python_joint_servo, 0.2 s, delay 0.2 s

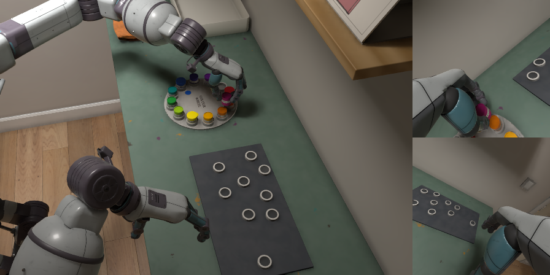R joints 99 60 -34 123 -115 100 -135, 681 -306 227, 0 0 -100, 100 0 0, 119, tips 21 -14 152, 30 130 154, 6 130 155. L joints 124 53 -83 99 62 -71 51, 863 257 103, 1 0 -100, -100 -2 -1, 24, tips 21 -35 153, 34 -79 155, 9 -80 154. Torso joints 281. Base. Camera 732 -805 1088, 4 67 -74, 100 -6 0
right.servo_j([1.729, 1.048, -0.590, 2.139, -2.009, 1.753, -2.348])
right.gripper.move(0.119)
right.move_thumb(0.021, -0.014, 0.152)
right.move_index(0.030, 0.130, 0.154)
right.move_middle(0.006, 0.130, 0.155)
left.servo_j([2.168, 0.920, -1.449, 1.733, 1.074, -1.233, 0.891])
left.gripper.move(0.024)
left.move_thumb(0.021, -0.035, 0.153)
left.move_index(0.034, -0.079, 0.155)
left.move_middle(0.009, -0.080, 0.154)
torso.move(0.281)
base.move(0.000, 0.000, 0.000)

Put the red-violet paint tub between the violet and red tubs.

right.servo_j([1.728, 1.047, -0.591, 2.138, -2.010, 1.753, -2.349])
left.servo_j([2.157, 1.040, -1.447, 1.698, 1.081, -1.206, 0.853])
left.gripper.move(0.009)
left.move_thumb(0.021, -0.044, 0.151)
left.move_index(0.034, -0.074, 0.154)
left.move_middle(0.009, -0.075, 0.152)
